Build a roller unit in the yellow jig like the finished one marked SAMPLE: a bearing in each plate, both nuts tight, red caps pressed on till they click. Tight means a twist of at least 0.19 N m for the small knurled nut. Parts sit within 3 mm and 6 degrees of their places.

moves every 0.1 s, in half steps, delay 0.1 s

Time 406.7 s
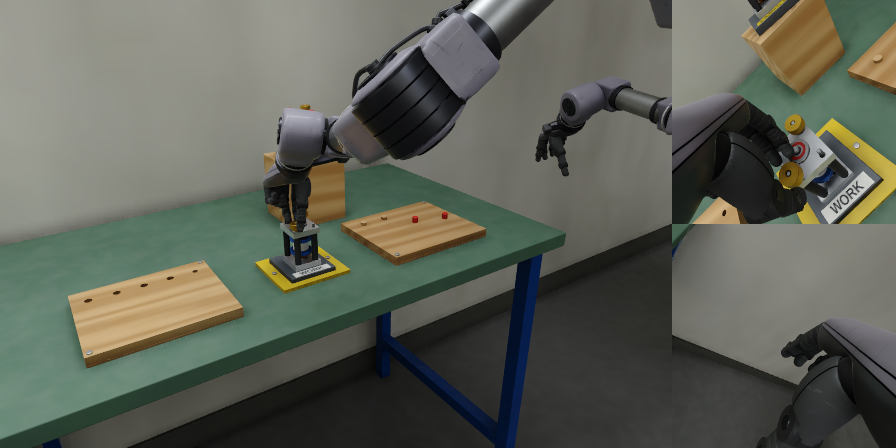C524 R641610583520597510484493598096t515488623i526605624m505606625r484606622l460602603e675558482 L476603480499600500534500406032t516476624i523430625m505430625r489460565l473462558e515531385

L520462516500504500500
L542470535500516500500
L569488554500526500500
L584502566501530498500
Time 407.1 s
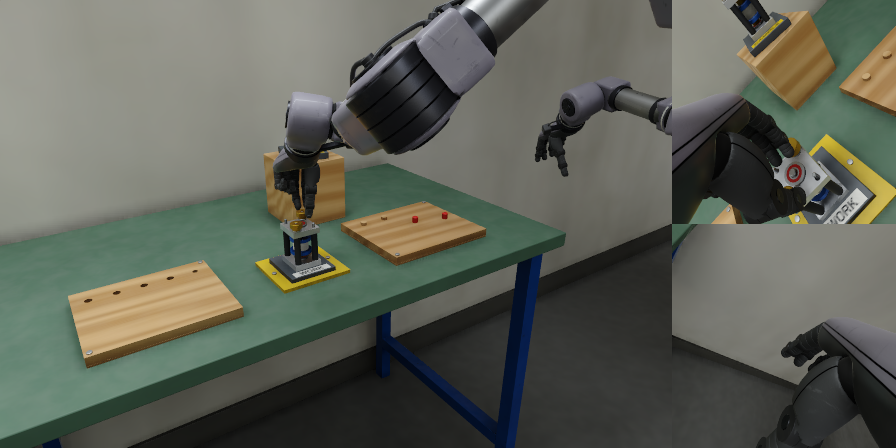C524 R640610582520598510484493598096t515488623i526605624m505606625r484606622l460602603e675558482 L483597486498600500526500404032t516476624i523430625m505430625r489460566l473462560e514530386

L585510569501530498500
L583516568500532500500
L584520566498532499500
L580522565498530499500
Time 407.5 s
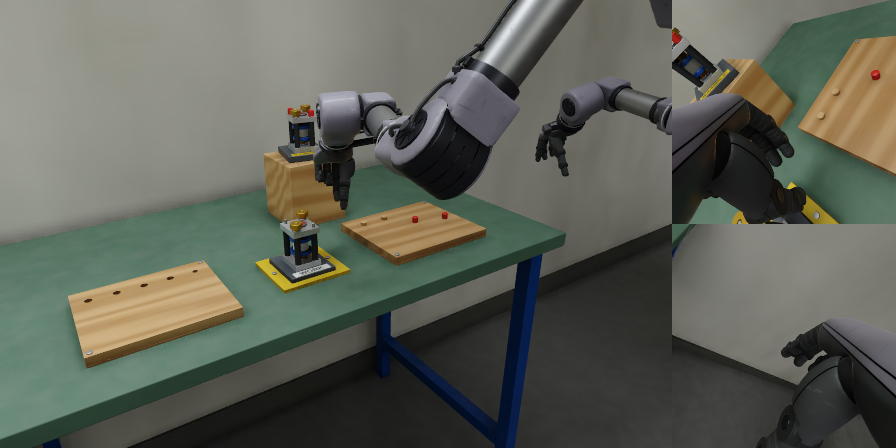C524 R641610583520597510484493598096t515488623i526605624m505606625r484606622l460602603e675558482 L501600500499600500503500400032t516476624i523430625m505430625r489460566l473462560e527547398

L580524567501532498500
L580526565501532498500
L580528565500530500500
L579530562500530500500
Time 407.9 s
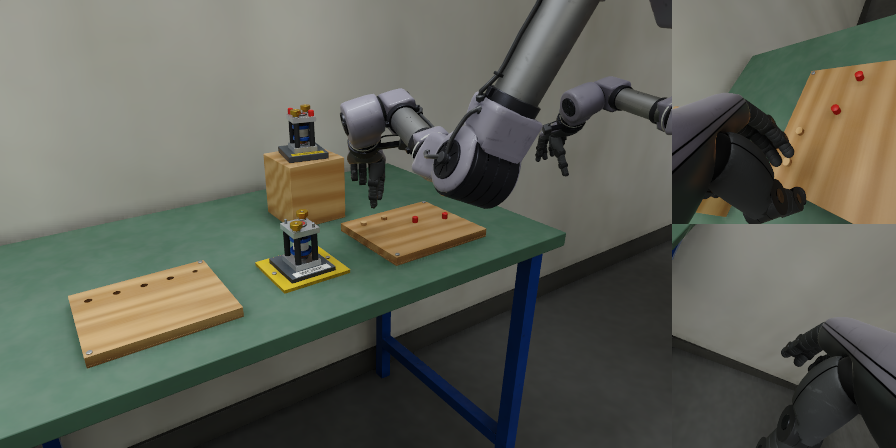C524 R641610583520597510484493598096t515488623i526605624m505606625r484606622l460602603e675558482 L519605515500600500480500402032t516476624i523430625m505430625r489460566l473462560e543558416

L577530561500530500500
L575534561500530500500
L572536559500528500500
L561536549500520500500
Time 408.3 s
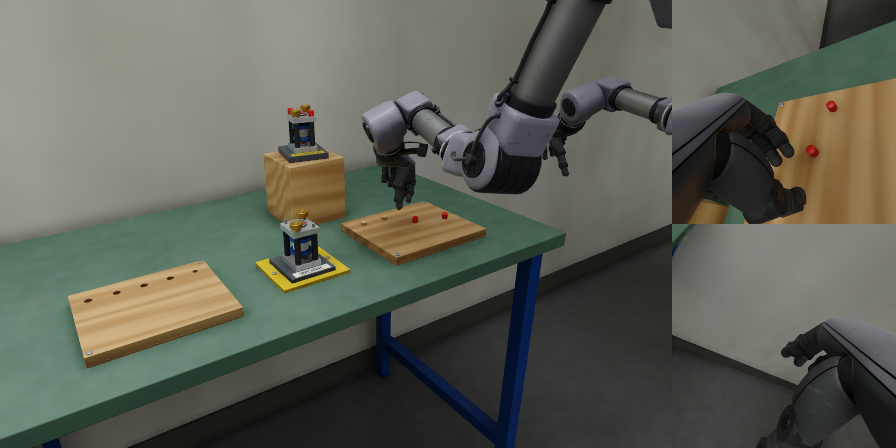C524 R641610583520597510484493598096t515488623i526605624m505606625r484606622l460602603e675558482 L536613528500600500458500409032t516476624i523430625m505430625r489460566l473462560e557561433

L540530530500508500500
L520520514
L507508505500500500500
hold
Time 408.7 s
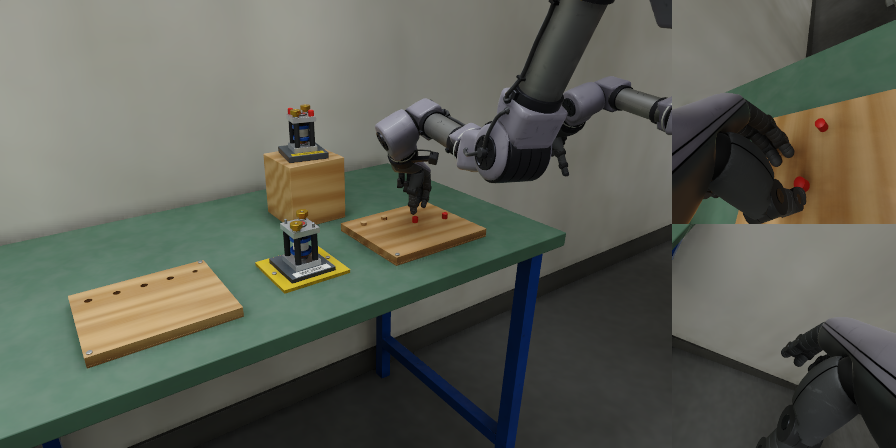C524 R641610583520597510484493598096t515488623i526605624m505606625r484606622l460602603e675558482 L543618534500600500452500412032t516476624i523430625m505430625r489460566l473462560e564560442

hold
L497512497t499499500i500501500m500502500
L495526496t499496500i500504500m500504500
L496530499t500491498i500505499m500504498r500500499l500500499
